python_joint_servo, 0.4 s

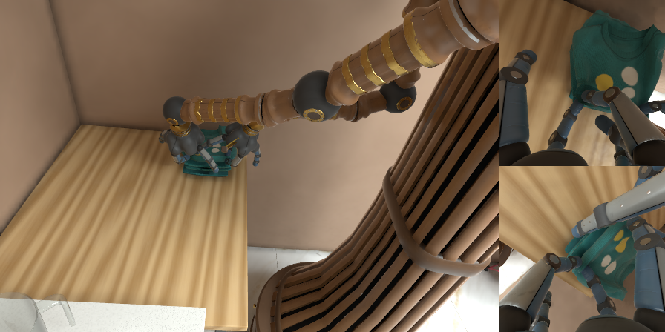R joints -16 -16 4 102 -18 -68 92, 506 -241 91, 37 -22 -90, 21 -93 31, 5, tips 0 -13 178, 116 0 177, 0 11 176, -116 0 177. L joints -50 37 49 42 -1 -65 76, 649 -221 90, 0 -44 -90, -36 -84 41, 2, tips 0 13 176, 116 0 177, 0 -9 175, -116 0 177. Torso joints 680. Camera 415 692 827, 1 -77 -63, -99 -10 12
right.servo_j([-0.285, -0.281, 0.063, 1.784, -0.311, -1.189, 1.600])
right.gripper.move(0.005)
right.move_thumb(0.000, -0.013, 0.178)
right.move_index(0.116, 0.000, 0.177)
right.move_middle(0.000, 0.011, 0.176)
right.move_ring(-0.116, 0.000, 0.177)
left.servo_j([-0.870, 0.648, 0.859, 0.728, -0.018, -1.129, 1.320])
left.gripper.move(0.002)
left.move_thumb(0.000, 0.013, 0.176)
left.move_index(0.116, 0.000, 0.177)
left.move_middle(0.000, -0.009, 0.175)
left.move_ring(-0.116, 0.000, 0.177)
torso.move(0.680)

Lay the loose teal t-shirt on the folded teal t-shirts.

right.servo_j([-0.285, -0.278, 0.061, 1.778, -0.311, -1.186, 1.602])
right.gripper.move(0.000)
right.move_thumb(0.000, -0.010, 0.175)
right.move_index(0.115, 0.000, 0.177)
right.move_middle(0.000, 0.006, 0.174)
right.move_ring(-0.115, 0.000, 0.177)
left.servo_j([-0.870, 0.647, 0.859, 0.727, -0.018, -1.126, 1.320])
left.gripper.move(0.000)
left.move_thumb(0.000, 0.004, 0.171)
left.move_middle(0.000, 0.003, 0.167)
left.move_ring(-0.115, 0.000, 0.177)
